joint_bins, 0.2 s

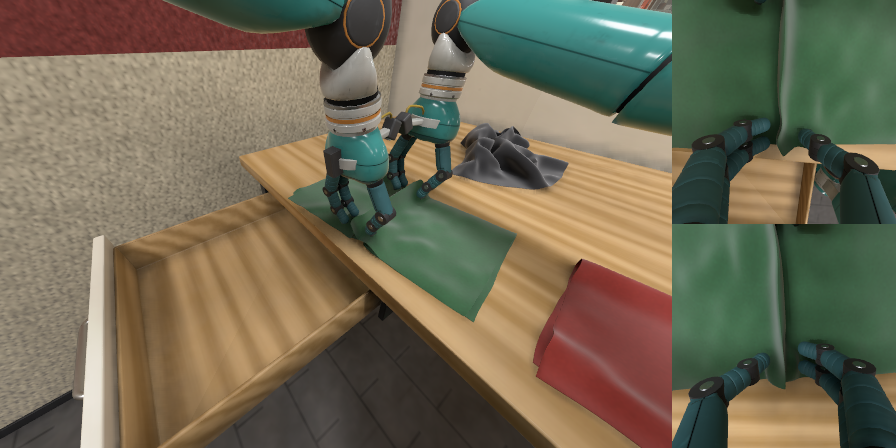R joints 57 30 -28 67 53 -102 -5, 545 -206 833, -5 9 -99, 84 54 0, 30, tips 0 -24 145, 12 23 147, -12 23 147. L joints 92 18 -91 76 86 -63 110, 461 -86 831, 8 -13 -99, -84 -54 0, 30, tips 0 24 146, 12 -23 146, -12 -23 146. Torso joints 486. Base. Head -8 40. Camera 192 -12 1052, 76 -11 -64, -14 -99 0

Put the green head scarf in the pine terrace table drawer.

128 128 128 129 128 127 128 65 128 126 128 128 130 128 128 130 128 129 128 128 129 128 127 128 68 128 131 128 128 125 127 128 125 128 128 128 128 128 128 128
